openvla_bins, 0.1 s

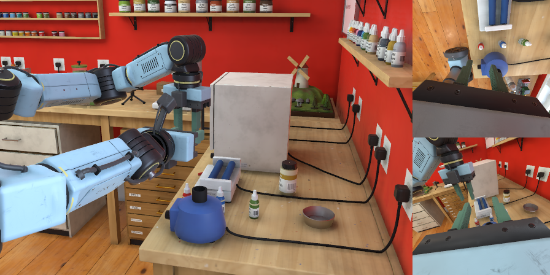R -40 -7 832, 37 -18 91, 93 11 -35, 48. L -49 -11 1013, -1 95 31, 86 17 -49, 39. Camera 1376, 0 -95 -30

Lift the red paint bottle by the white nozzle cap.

127 138 131 128 128 128 111 128 139 131 128 128 128 90
